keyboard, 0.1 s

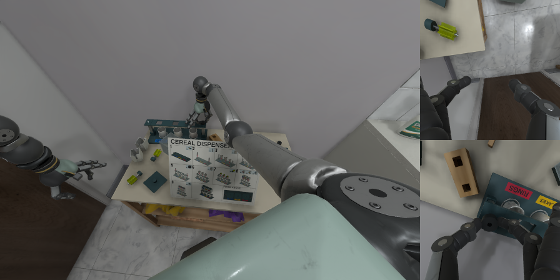R -42 561 651, 1 100 0, -93 1 -38, 21, tips 0 -21 145, 23 96 135, 0 18 146, -23 96 134. L -510 536 233, 0 100 0, -30 0 -95, 60, tips 0 40 145, 23 -103 129, 0 -38 147, -23 -102 129. Base. Head -25 48. Camera 710, 0 75 67, 100 0 0

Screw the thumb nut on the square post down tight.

R> a1 e11 x14 index 0 -2 1 ring 0 -3 1
